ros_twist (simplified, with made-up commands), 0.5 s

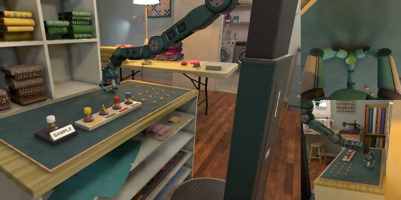R 676 129 787, 0 0 -100, -76 -64 0, 21, tips 0 -19 135, 16 9 135, -16 9 135. Base. Camera -338 844 1145, 66 -68 -32, -72 -69 -1

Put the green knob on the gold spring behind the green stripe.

twist: {linear: {x: -0.002, y: 0.000, z: 0.016}, angular: {x: 0.00, y: 0.00, z: 0.00}}
gripper: {position: 0.006}
thumb: {thumb_x: 0.000, thumb_y: 0.000, thumb_z: 0.000}
index: {index_x: 0.000, index_y: 0.000, index_z: 0.000}
middle: {middle_x: 0.000, middle_y: 0.000, middle_z: 0.000}
cmd_vel: {linear: {x: 0.000, y: 0.000}, angular: {z: 0.000}}
